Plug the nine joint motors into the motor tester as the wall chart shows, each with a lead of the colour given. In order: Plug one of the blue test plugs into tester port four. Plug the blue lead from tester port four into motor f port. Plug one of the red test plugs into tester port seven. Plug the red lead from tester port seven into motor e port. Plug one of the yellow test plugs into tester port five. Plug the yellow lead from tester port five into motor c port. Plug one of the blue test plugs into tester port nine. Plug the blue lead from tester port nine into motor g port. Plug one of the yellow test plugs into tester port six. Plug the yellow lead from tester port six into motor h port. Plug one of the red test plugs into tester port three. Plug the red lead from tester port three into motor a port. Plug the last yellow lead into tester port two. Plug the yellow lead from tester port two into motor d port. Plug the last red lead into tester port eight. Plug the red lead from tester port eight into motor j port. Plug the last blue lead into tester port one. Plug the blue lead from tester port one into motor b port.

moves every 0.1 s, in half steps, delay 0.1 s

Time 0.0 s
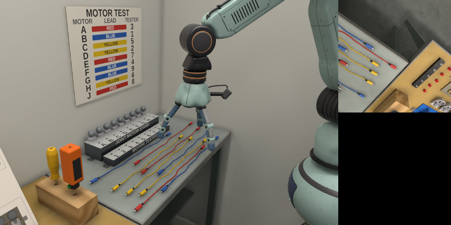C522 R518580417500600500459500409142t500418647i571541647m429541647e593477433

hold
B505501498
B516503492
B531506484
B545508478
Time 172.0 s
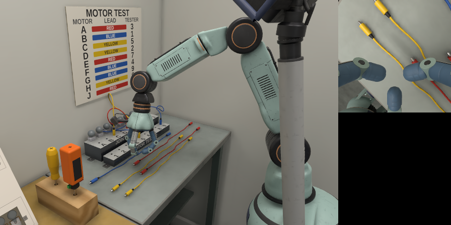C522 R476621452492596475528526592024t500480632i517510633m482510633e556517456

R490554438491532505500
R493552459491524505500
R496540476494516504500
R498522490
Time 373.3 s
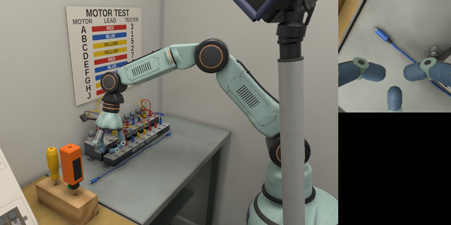C522 R446624458486595473543530585024t500480632i518510633m483510633e534534460

R488540479496516505500
R495522491
hold
R500500500500500500500
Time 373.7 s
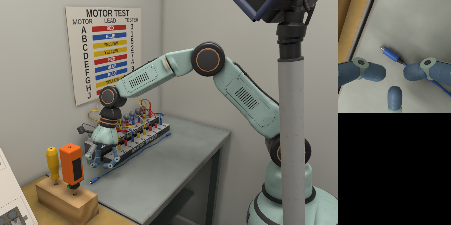C522 R442633452480594472553534578024t500480632i518510633m483510633e532536458

R500500500
hold
R500502500
R495514493
R487526485
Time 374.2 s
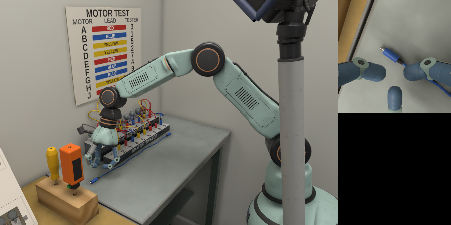C522 R442634452480594472553534578024t500480632i518510633m483510633e532536458

R484534479500498500500
R484534479
R487530485
R495524493
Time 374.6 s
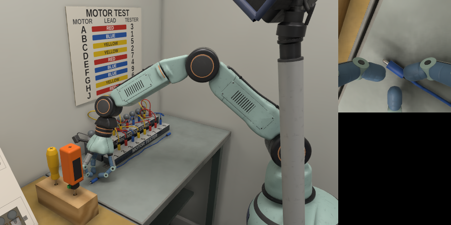C522 R439641447481594472552534578024t500480632i518510633m483510633e528540457

R498520499
R500518500
R500512500
hold
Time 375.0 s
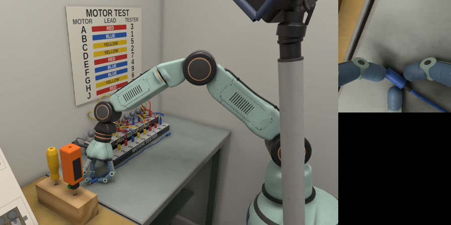C522 R438645447481594472552534578023t500480632i517510633m483510633e525543457

hold
Rt500504500i495498500m504498500
hold
Rt500499500i495498500m504498500
Ri496497500m504498500
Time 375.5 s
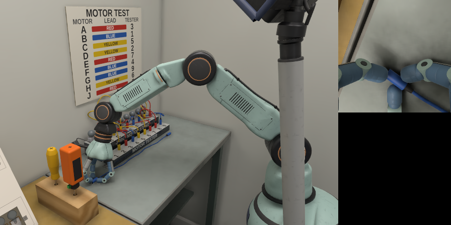C522 R438645447481594472552534578016t500483632i514508633m486508633e525543457

Ri496497500m504497500
R500502500t500503499i497498498m503498498
Rt500509495i489495491m510495491
Rt500514492i483492485m517492485
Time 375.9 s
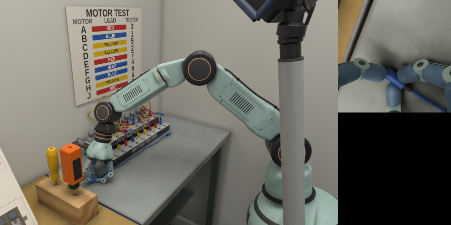C522 R438645447481594472552534578013t500482631i511505632m488506632e525543457

Rt500514491i482491484m518491484
Rt500513492m518491485
Ri483491485
hold
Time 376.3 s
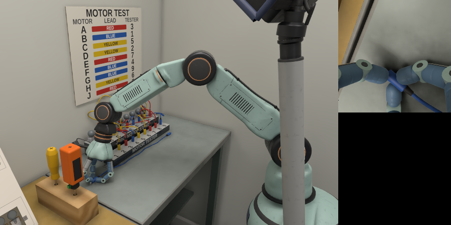C522 R438645447481594472552534578011t500484631i511505631m489505631e525543457

R501496503
R503486504
R506470510
R516454523
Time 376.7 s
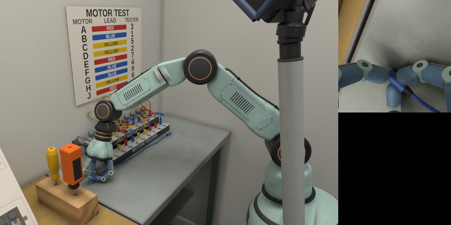C522 R439643447481594472552534578011t500484631i511505631m489505631e526542457

R515456525
R509478513498498499500
hold
hold
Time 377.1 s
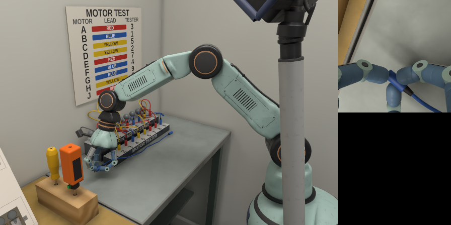C522 R441636451481594471552535578011t500484631i511505631m489505631e530538458

hold
hold
Rt500507506i488494491m512495491
hold
hold
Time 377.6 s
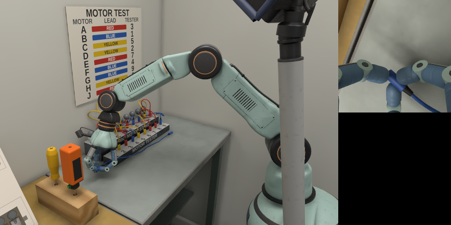C522 R441636451481594471552535578010t500486636i511504632m488505631e530538459

Rt500505501i486496490
Rt500505501m512496492
Rt500506501i488497493
hold
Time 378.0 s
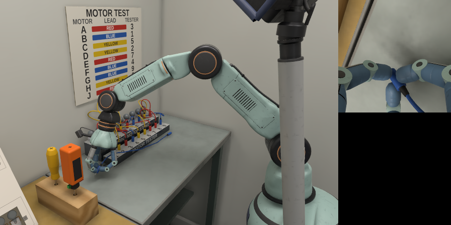C522 R441636451481594471552535578009t500488640i511504632m488505632e530538459

hold
hold
hold
hold
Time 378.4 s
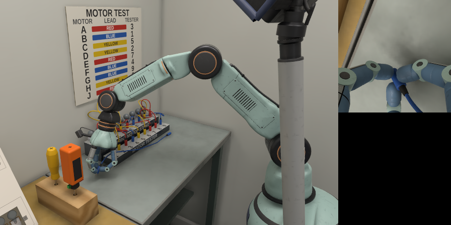C522 R441636451481594471552535578008t500490641i512505633m488506632e530538459

R514496498503500499500
R531490495503496499500
R555482491505492498500
R579476489507490495500
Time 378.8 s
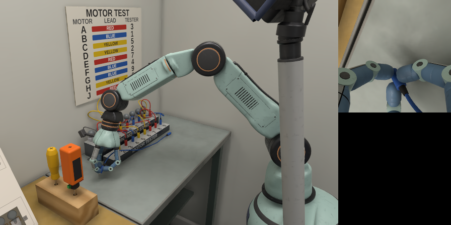C522 R446635450482594472550533580008t500490641i512505633m488506632e532535458

R594472485510488494500
R599470483510486494500
R598470485510486494500
R599470483510486494500
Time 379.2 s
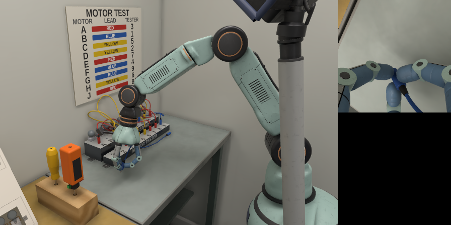C522 R466629448487597477544526586008t500490641i512505633m488506632e546524456

R588462478510486494500
R573452473510486494500
R548446470510488494500
R524442467510488494500
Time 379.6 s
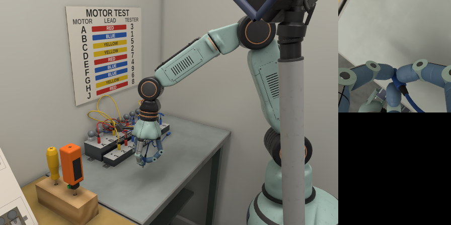C522 R484620443492598484536518592008t500490641i512505633m488506632e562514453

R507438466509490495500
R498440466506490496500
R494440466506490496500
R492440465506492496500
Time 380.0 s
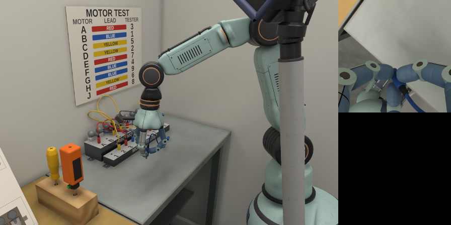C522 R486607436496599490529511595008t500490641i512505633m488506632e568512451

R493438463506492496500
R494440466508492497500
R494440466507492499500
R494440466505490498500
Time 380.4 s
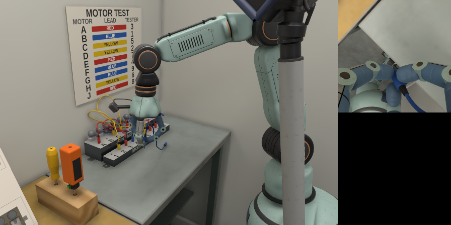C522 R485593428498600495523505597008t500490641i512505633m488506632e569511449

R495446469505492498500
R495454473505494498500
R496466480504496497500
R496482489503496499500
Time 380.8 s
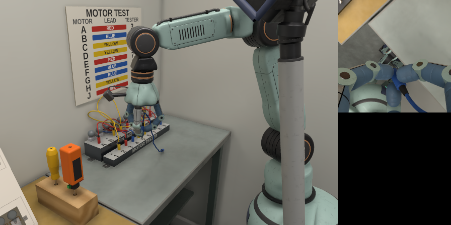C522 R484582422499600499518501598008t500490641i512505633m488506632e567512447

R495496502503494499500
R493504514503492499500
R489512528504486500500
R485516537506480501500
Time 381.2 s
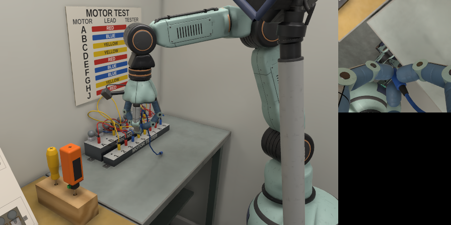C522 R482581423500600502512499599008t500490641i512505633m488506632e566512447

R478522551511474501500
R473528565515468501500
R471532570514464502500
R471530570514464502500
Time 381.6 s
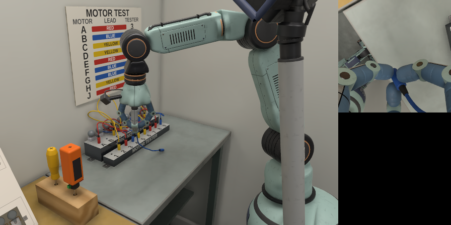C522 R477587436498600510491490599008t500490641i512505633m488506632e563513447

R472530569513466504500
R472530569513466504500
R472530569514464507500
R471532570514464507500
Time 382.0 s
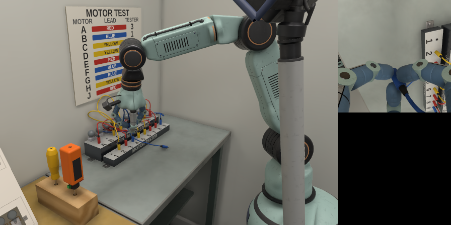C522 R470594451492598518465481592008t500490641i512505633m488506632e560515449

R473530571514464509500
R471530570513464511500
R471534566511464510500
R468538558511464510500
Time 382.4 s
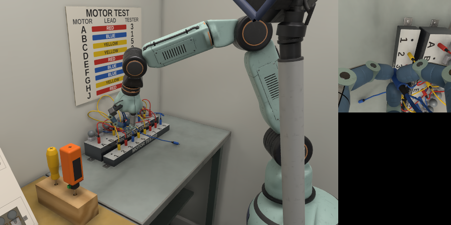C522 R463602469479595523441469575008t500490641i512505633m488506632e559516452

R462544551510466511500
R460550543510466511500
R459556534510468511500
R461556526508472511500
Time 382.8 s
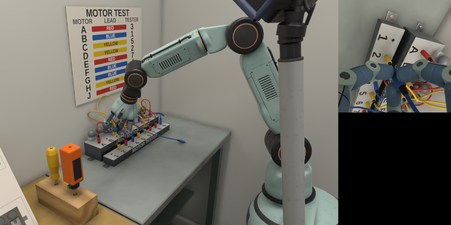C522 R454612478466591523427459555008t500490641i512505633m488506632e553519455

R470556517505480509500
R480552510502490505500
R488546506
R492538503499498502500
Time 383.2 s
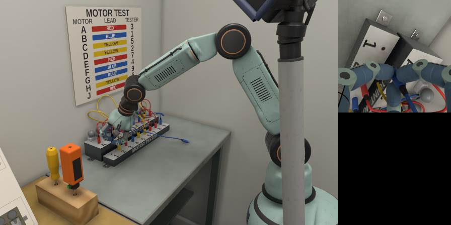C522 R449622481461590521424455547008t500490641i512505633m488506632e548522457

R497524501
hold
R500500500
hold
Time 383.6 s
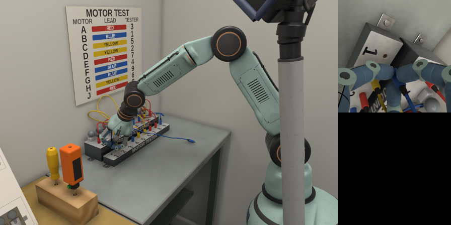C522 R448627481460589521423455546008t500490641i512505633m488506632e546524458

hold
hold
hold
hold
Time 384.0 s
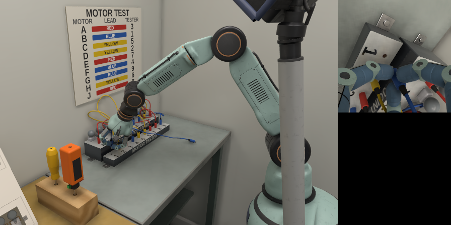C522 R448627481460589521424455546008t500490641i512505633m488506632e546524458

hold
hold
R500502500
R500512500
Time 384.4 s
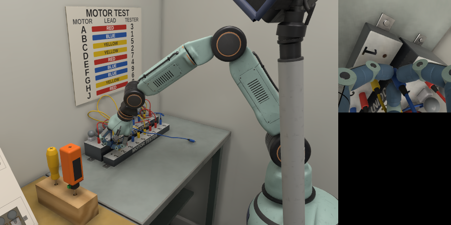C522 R448627481460589521424455546008t500490641i512505633m488506632e546524458

R499524502
R499526502
R500520500
R500510500
